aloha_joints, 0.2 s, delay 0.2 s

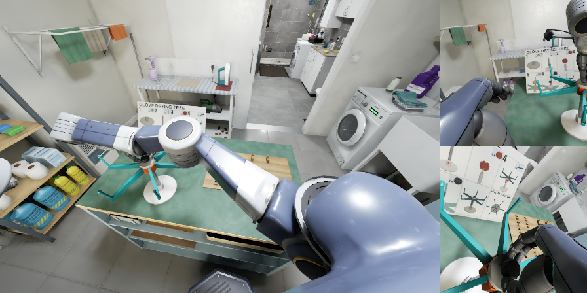R joints -26 94 -100 20 67 -109 113, 597 24 1099, -3 -4 -100, 28 -96 3, 28, tips 14 24 124, 23 66 125, 6 68 125, -10 43 56, -22 42 51. L joints 5 106 108 83 -56 -112 -87, 515 351 1168, 15 -58 -80, -92 21 -32, 96, tips 15 12 123, 21 -106 124, 4 -106 125, -13 -107 122, -28 -104 102. Torso joints 665. Base. Camera 106 -39 1531, 63 -36 -69, -50 -87 0
[0.092, 1.855, 1.883, 1.450, -0.979, -1.959, -1.514, 1.00, 0.015, 0.012, 0.123, 0.021, -0.106, 0.124, 0.004, -0.106, 0.125, -0.013, -0.107, 0.122, -0.028, -0.104, 0.102, -0.459, 1.637, -1.749, 0.347, 1.166, -1.908, 1.970, 0.29, 0.014, 0.024, 0.124, 0.023, 0.066, 0.125, 0.006, 0.068, 0.125, -0.010, 0.043, 0.056, -0.022, 0.042, 0.051, 0.665, 0.000, 0.000, 0.000]

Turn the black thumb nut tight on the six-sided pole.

[0.092, 1.855, 1.883, 1.451, -0.979, -1.959, -1.515, 1.00, 0.015, 0.012, 0.123, 0.021, -0.106, 0.124, 0.004, -0.106, 0.125, -0.013, -0.107, 0.122, -0.028, -0.104, 0.102, -0.221, 1.692, -1.750, 0.844, 1.151, -1.746, 1.830, 0.39, 0.015, 0.021, 0.124, 0.023, 0.073, 0.125, 0.006, 0.072, 0.125, -0.010, 0.041, 0.061, -0.022, 0.040, 0.055, 0.665, 0.000, 0.000, 0.000]
